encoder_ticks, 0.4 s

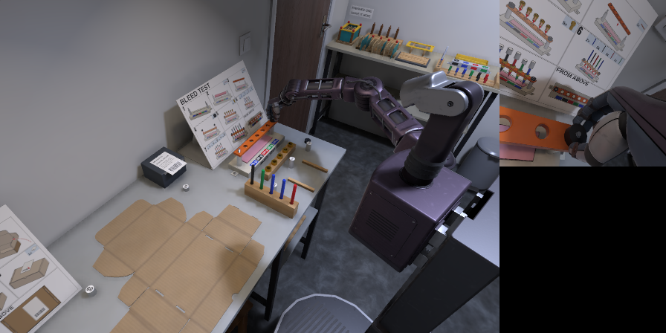R joints 99 30 -119 60 -98 45 -131, 689 -220 111, 0 1 -100, 99 -16 0, 19, tips 9 24 104, 21 56 105, 5 56 105, -8 34 50, -18 33 45. Torso joints 712. Base. Camera -57 574 843, 54 -49 -69, -65 -76 3
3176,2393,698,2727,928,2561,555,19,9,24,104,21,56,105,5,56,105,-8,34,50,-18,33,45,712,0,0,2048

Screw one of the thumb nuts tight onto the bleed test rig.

3182,2311,657,2676,872,2712,868,2,18,53,91,18,40,100,5,41,99,-8,34,48,-18,34,44,711,0,0,2048
